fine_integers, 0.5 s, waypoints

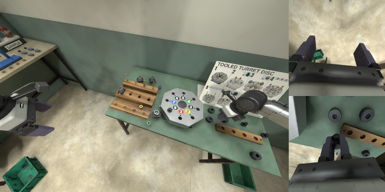R 442 -445 114, -1 0 -100, 18 -98 0, 17. L 361 358 296, 11 -17 -98, -84 -54 0, 94. Base. Head 0 55. Camera 232 0 629, 57 0 -82, 0 -100 0
44191,-44515,11384,-31272,-2878,92,1720,36121,35812,29591,26579,-14515,2763,9400,0,0,0,-17,9678

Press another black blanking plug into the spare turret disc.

49535,-34851,14406,-31241,-2885,76,4,36104,35814,29596,26574,-14513,2764,9400,-5,-9,-1,-42,9686
